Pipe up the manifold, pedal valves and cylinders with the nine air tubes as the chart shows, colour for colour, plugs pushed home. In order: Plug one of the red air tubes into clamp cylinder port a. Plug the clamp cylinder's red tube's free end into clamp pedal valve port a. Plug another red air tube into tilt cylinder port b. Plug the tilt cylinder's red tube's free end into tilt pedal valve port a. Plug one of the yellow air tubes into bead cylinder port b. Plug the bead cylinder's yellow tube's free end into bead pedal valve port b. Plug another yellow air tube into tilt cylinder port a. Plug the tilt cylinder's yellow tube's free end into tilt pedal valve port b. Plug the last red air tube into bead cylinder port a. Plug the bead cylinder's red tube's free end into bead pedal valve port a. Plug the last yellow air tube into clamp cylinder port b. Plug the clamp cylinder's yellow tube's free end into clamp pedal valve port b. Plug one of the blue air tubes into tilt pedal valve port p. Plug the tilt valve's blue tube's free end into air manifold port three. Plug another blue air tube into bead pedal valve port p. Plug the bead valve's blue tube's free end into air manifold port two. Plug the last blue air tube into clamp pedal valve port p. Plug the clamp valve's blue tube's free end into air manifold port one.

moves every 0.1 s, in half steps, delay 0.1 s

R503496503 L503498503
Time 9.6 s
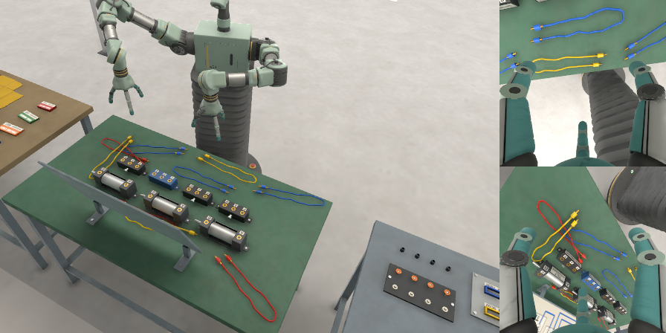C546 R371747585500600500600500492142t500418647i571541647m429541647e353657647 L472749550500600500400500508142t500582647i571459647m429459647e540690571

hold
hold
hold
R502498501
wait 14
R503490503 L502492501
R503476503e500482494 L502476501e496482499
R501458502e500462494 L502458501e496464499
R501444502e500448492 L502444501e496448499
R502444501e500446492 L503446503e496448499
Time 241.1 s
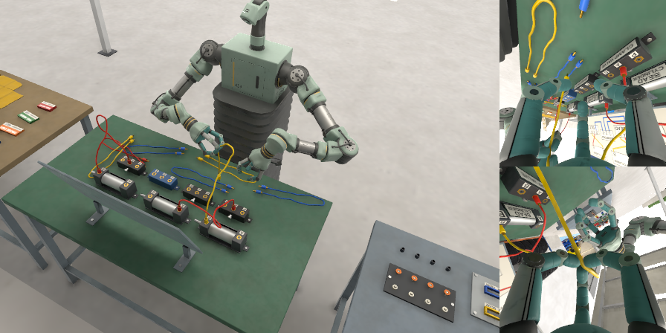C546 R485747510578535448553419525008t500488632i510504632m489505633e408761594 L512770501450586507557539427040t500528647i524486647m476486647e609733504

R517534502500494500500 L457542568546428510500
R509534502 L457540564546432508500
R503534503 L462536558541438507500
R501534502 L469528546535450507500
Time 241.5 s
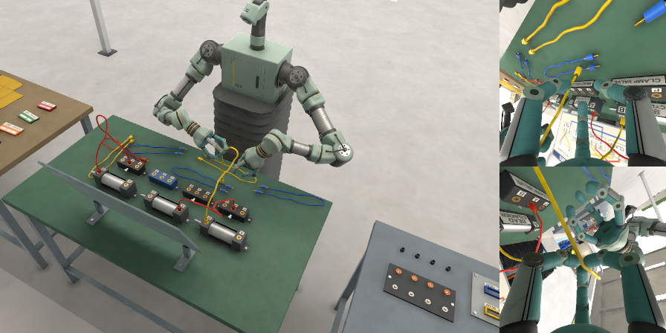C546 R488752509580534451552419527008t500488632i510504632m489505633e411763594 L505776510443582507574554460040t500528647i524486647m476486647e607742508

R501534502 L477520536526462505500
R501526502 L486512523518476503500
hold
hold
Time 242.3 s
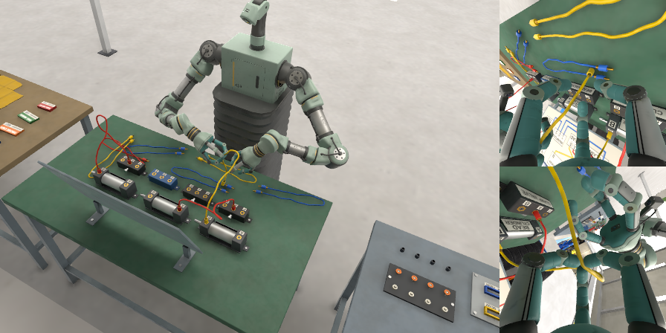C546 R488758509580534451552419527008t500488632i510504632m489505633e412765596 L501781517439579507578561491040t500528647i524486647m476486647e605749511

hold
hold
R497498505 L499498502
hold
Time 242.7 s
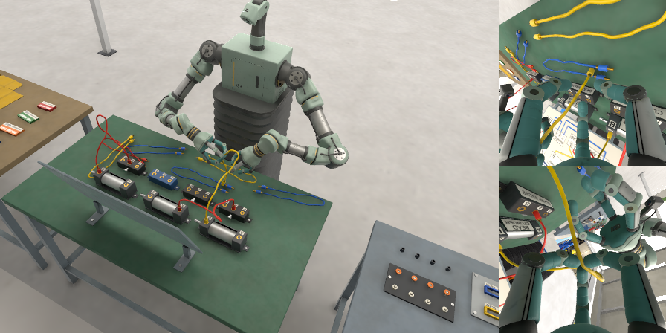C546 R488758509580534451552419527008t500488632i510504632m489505633e412766596 L501781517439579507578561491040t500528647i524486647m476486647e605749511

hold
L499498502
hold
hold
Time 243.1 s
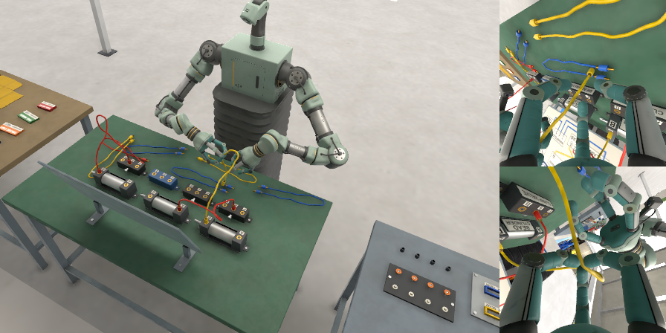C546 R488758509580534451552419527008t500488632i510504632m489505633e412765596 L500781517439579507578561491040t500528647i524486647m476486647e605749511

L498522499499500513500
L495546495500500523500e534542555
L490572492499500534500e540558576
L483582490498500536500e528562579
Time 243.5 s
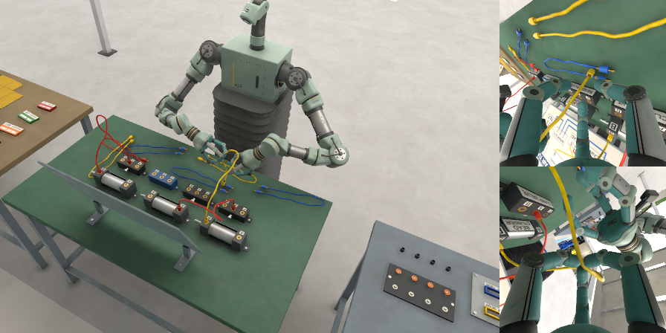C546 R488758509580534451552419527008t500488632i510504632m489505633e412765596 L499785516434575507574567491040t500528647i524486647m476486647e607751514

R501496502 L469580494498500530500
L458570497497500519500
L453556503
L456544506
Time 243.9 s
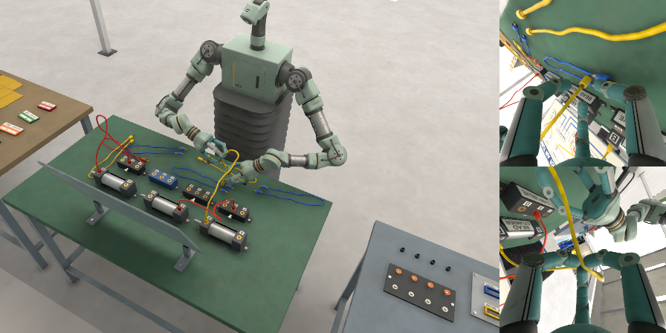C546 R488758509580535451552419527008t500488632i510504632m489505633e412765596 L494797515423564507563577490040t500528647i524486647m476486647e609761525

L469526507
L483512505
hold
hold
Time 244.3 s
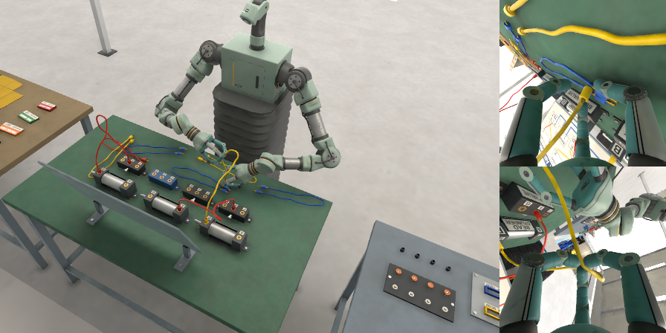C546 R488758509580534451552419527008t500488632i510504632m489506633e412765596 L489802515423563507562577490040t500528647i524486647m476486647e604766527

hold
hold
L497500497
L493504491
